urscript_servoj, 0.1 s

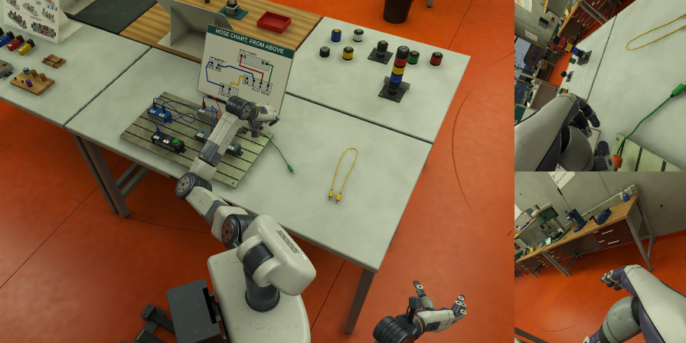R joints 22 9 -21 140 0 -89 95, 520 -82 235, 58 72 -38, 76 -65 -6, 96, tips 15 -12 123, 21 106 124, 4 106 125, -13 107 122, -28 104 102. L joints 146 122 -109 91 -112 76 146, 321 747 147, 3 29 -96, -100 -7 -6, 12, tips 18 -28 107, 17 -66 108, 6 -43 74, -10 -40 66, -21 -39 59. Torso joints 628. Base. Camera -63 -399 1400, 18 60 -78, 94 -33 -4
servoj([0.3829, 0.1580, -0.3654, 2.4472, 0.0025, -1.5488, 1.6613]) # right
rq_move(0) # right
set_thumb([0.015, -0.012, 0.123]) # right
set_index([0.021, 0.106, 0.124]) # right
set_middle([0.004, 0.106, 0.125]) # right
set_ring([-0.013, 0.107, 0.122]) # right
set_little([-0.028, 0.104, 0.102]) # right
servoj([2.5457, 2.1335, -1.9095, 1.5825, -1.9632, 1.3271, 2.5402]) # left
rq_move(222) # left
set_thumb([0.018, -0.028, 0.107]) # left
set_index([0.017, -0.066, 0.108]) # left
set_middle([0.006, -0.043, 0.074]) # left
set_ring([-0.010, -0.040, 0.066]) # left
set_little([-0.021, -0.039, 0.059]) # left
set_torso([0.628])
set_base([0.000, 0.000, 0.0000])

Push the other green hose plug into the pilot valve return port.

servoj([0.3780, 0.1593, -0.3659, 2.4460, 0.0015, -1.5428, 1.6617]) # right
servoj([2.6015, 2.1112, -1.9756, 1.5228, -1.8634, 1.3820, 2.6098]) # left
set_thumb([0.018, -0.027, 0.107]) # left
set_middle([0.006, -0.044, 0.074]) # left
set_little([-0.022, -0.039, 0.059]) # left
set_torso([0.629])
set_base([0.000, 0.000, 0.0001])
